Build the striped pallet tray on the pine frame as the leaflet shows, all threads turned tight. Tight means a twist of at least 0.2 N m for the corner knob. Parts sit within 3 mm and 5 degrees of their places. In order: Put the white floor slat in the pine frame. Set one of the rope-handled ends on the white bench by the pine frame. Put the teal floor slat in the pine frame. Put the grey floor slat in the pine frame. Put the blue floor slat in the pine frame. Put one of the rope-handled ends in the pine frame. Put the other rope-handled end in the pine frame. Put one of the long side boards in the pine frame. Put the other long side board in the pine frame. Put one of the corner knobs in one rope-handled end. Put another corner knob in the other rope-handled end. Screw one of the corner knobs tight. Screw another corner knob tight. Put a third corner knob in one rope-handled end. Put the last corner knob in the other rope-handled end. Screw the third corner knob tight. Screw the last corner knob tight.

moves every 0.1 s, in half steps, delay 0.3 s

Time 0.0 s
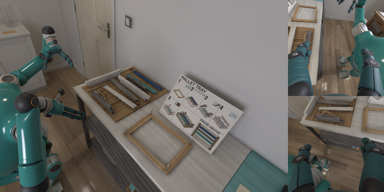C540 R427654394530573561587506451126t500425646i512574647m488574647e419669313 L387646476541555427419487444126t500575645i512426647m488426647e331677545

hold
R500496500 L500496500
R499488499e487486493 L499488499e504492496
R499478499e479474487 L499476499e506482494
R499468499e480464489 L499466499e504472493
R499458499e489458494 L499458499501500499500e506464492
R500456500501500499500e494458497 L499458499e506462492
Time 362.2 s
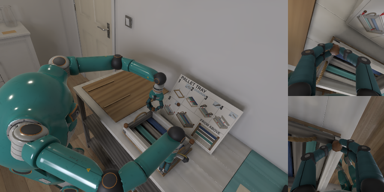C540 R546693351500600500447500415016t500483645i512516646m488517647e489639305 L537693446500600500588500453016t500516645i512484646m488482646e474638485

R501500499500602497500 L499500501499598501500
R501500499500600497500 L500500500499598501500
R501500499500596500500 L500500500500594500500
R501500499500588500500 L499500501499586499500
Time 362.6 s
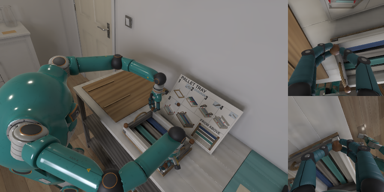C540 R547693351500600500403500477016t500483644i512516646m488517647e489640305 L537693445500600500532500405016t500516645i512484646m488482646e474638485

R501500499500574500500 L499500501499574499500
R501500499500562500500 L501500501500562500500
R501500499499552499500 L501500501500550500500
R501500499499542499500 L500500500499542501500
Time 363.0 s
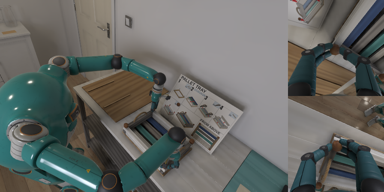C540 R546693351500600500412500547016t500484644i512516646m488517647e489640305 L537693445500600500463500407016t500516645i512484646m488482646e474638486

R501500499500534500500 L500500500499536501500
R501500499500530500500 L500500500500530500500
R501500499500526500500 L500500500500526500500
R501500499500522500500 L500500500500520500500
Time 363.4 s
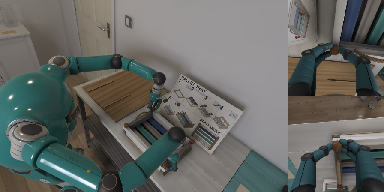C540 R546693351500600500438500578016t500484644i512516646m488518647e489641305 L537693445500600500429500429016t500516645i512484646m488482646e473637486

L500500500500512500500
R501500499500504500500
hold
hold
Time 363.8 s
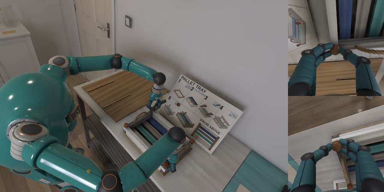C540 R546693351500600500454500589016t500484644i512516646m488518647e489641305 L536693445500600500417500444016t500516645i512484646m488482646e473637486

R501500499500514500500 L500500500500518500500
R503500497500528500500 L500500500500536500500
R503500497500532500500 L500500500500542500500
R501500499500534500500 L500500500500544500500
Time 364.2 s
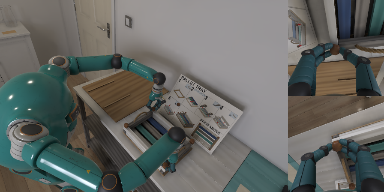C540 R546693351500600500456500590016t500484644i512516646m488518647e489641305 L536693445500600500416500446016t500516645i512484646m488482646e473637486

R501500499500534500500 L499500501499542501500
R503500497501534499500 L499500501499540501500
R503500497500532497500 L500500500500536500500
R501500496499530499500 L499502499500532500500
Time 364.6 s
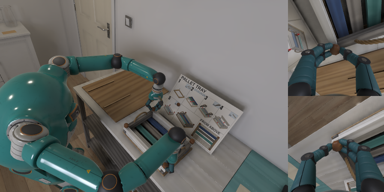C540 R546693351499600500480500598016t500484644i512516646m488518647e489641305 L536693446501600500403501476016t500516645i512484646m488483646e473637487

R500500497500528500500 L499502499500526500500
R503500497500524500500 L499500499501522501500
Rm500476489 L500500500501514501500
R503500497500504500500
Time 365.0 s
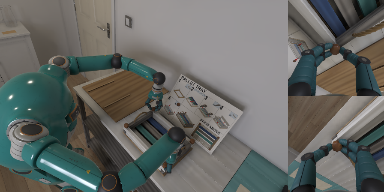C540 R546693351500600500500500600016t500484644i512516646m488518647e488641305 L536693446500600500400500499015t500516645i512483646m488483646e473637487

hold
hold
R503500497500510500500
R503500497500518500500
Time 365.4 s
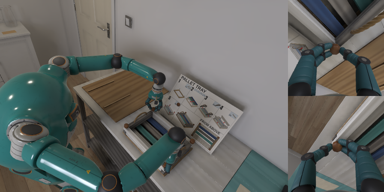C540 R546693351500600500510500599015t500484644i512514646m488519647e489642305 L536693446500600500400500509015t500516645i512483646m488484646e473637486

R504500496500522500500
R504500496501522499500t500522489i500485493m500474488
R504500496500522497500
R504500496499520499500 L500502500500502500500
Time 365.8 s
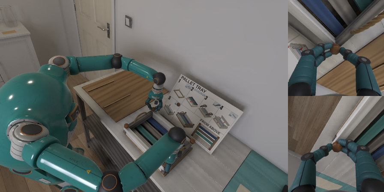C540 R546693351499600500519500598015t500484644i512513646m488519647e489642305 L536693446500600500400500509015t500516645i512483646m488484646e473637486

R501500496500512500500
R501500496500506500500t500521490i500490496m500472488
hold
hold
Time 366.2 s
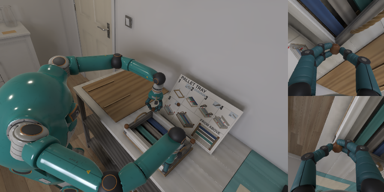C540 R547693351500600500532500595013t500485644i512510644m488520647e489642305 L536693446500600500400500509015t500516645i512483646m488484646e473637486

R500500500500500500500
hold
Ri500492497m500471487
hold
R501500499500498500500t500513495i500495498m500482493 L499502501500498500500t500485494i500513495m500512495
R501500496500496500500t500502499i500499499m500497499 L499502501500490500500t500497499i500502499m500502499
R503500494500492500500t500499500i500501500m500501500 L500502500500486500500t500501500i500499500m500499500
R503502494500488500500t500498500i500502500m500502500 L501502501500490500500t500503500i500498500m500498500
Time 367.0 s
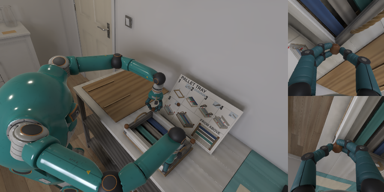C540 R547693351500600500534500594013t500485644i512509644m488520647e489642305 L536693446500600500400500509015t500516645i512483646m488484646e473637486

R504502496499486499500t500496500i500503500m500502500 L501502501500494500500t500504500i500497500m500497500
R510502496t500493500i500509500m500504499 Lt500507500i500494500m500494500
R513500496500482500500t500492501i500512501 L500500500t500507500i500494500m500494500
R509500497500444503500i500514502 Li500496500m500496500
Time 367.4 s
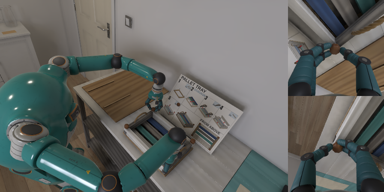C540 R547693350500600501528499596017t500483644i512512645m488523648e488642305 L536693446500600500400500501020t500518645i512480647m488481646e473637487

R504500501499412501500i500512502m500500499 Li500499500
R501500504500400500500t500498501i500505501m500499500 L500498500500498500500
R500498503500398500500i500500501 L500500500
R500498503501398501500i500497500m500499500
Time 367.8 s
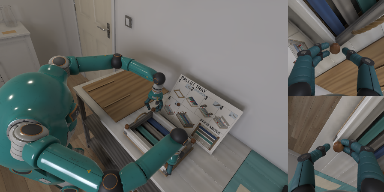C540 R548693349500600500505500600031t500476644i512522646m488526647e489641306 L536693446500600500400500500033t500525645i512474647m488476646e473637487

R500500503500398503500 Lt500500501
R500500503499400501500 L500500500500498500500
R500500503500414500500
R499500501500454500500
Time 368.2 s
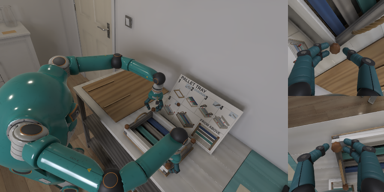C540 R549693350500600500435500576035t500474645i512527647m488526647e489641306 L536693446500600500400500499034t500526645i512474647m488475646e473637487

hold
hold
R500500500500500500500t500499500i500501500m500501500 Lt500501500m500499500
hold
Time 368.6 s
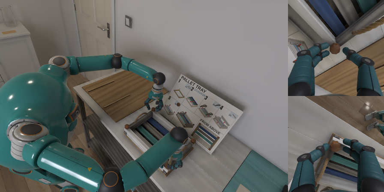C540 R549693351500600500404500527034t500474645i512525647m488525647e489640307 L536693446500600500400500498034t500526646i512474647m488475646e473637487

hold
R506500500 L500500497m500499500
R510502499 L501500493
R508502500
L500502497
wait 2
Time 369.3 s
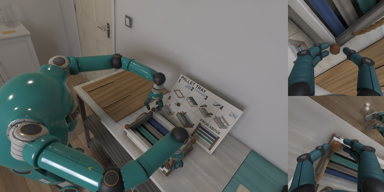C540 R550693351500600500404500527036t500473645i512526647m488526647e490640307 L536693445500600500400500498035t500527646i512474647m488474646e473637486

hold
Rt500505500i500495500m500494500 Lt500494500i500505500m500505500
hold
Rt500505500i500495500 Lt500494500i500505500
Rt500505500i500495500m500494500 Lt500494500i500505500m500505500
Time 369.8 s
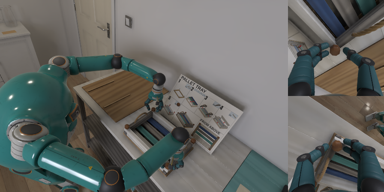C540 R550693351500600500404500527036t500473645i512526647m488526647e490640308 L536693445500600500400500498035t500527646i512474647m488474646e473637486

Rt500505500i500495500m500494500 Lt500494500i500505500m500505500
Rt500505500i500495500m500494500 Lt500494500i500505500m500505500
R500500500500502500500t500505500i500495500m500500499 L500500500500502500500t500499500i500506500m500499500
Rt500505498i500496499m500495498 Lt500490495i500507497m500508497
